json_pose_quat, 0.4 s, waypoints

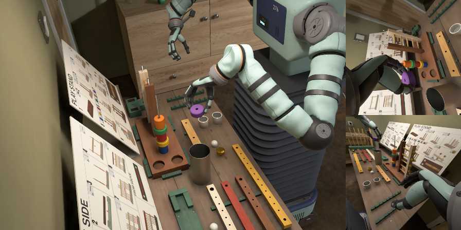R 348 -211 202, -29 50 -82, 87 50 0, 47, tips 13 9 105, 18 68 105, 3 70 105. L 436 197 248, 36 27 -89, -60 80 0, 36, tips 13 -12 104, 17 -60 105, 3 -62 105. Base. Camera 691 941 882, -18 -75 -64, -95 30 -9
{"right": {"position": [0.348, -0.211, 0.202], "rotation": [0.260, -0.479, -0.825, -0.150], "gripper": 0.047, "thumb": [0.013, 0.009, 0.105], "index": [0.018, 0.068, 0.105], "middle": [0.003, 0.070, 0.105]}, "left": {"position": [0.436, 0.197, 0.248], "rotation": [0.221, -0.308, 0.923, 0.075], "gripper": 0.036, "thumb": [0.013, -0.012, 0.104], "index": [0.017, -0.060, 0.105], "middle": [0.003, -0.062, 0.105]}, "base": [0.000, 0.000, 0.000]}

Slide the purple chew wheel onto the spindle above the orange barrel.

{"right": {"rotation": [0.261, -0.479, -0.825, -0.151], "thumb": [0.012, 0.009, 0.105], "index": [0.018, 0.069, 0.105]}, "left": {"position": [0.545, 0.127, 0.310], "rotation": [0.224, -0.250, 0.940, 0.061], "gripper": 0.021, "thumb": [0.013, -0.022, 0.103], "index": [0.017, -0.055, 0.104], "middle": [0.003, -0.057, 0.104]}}
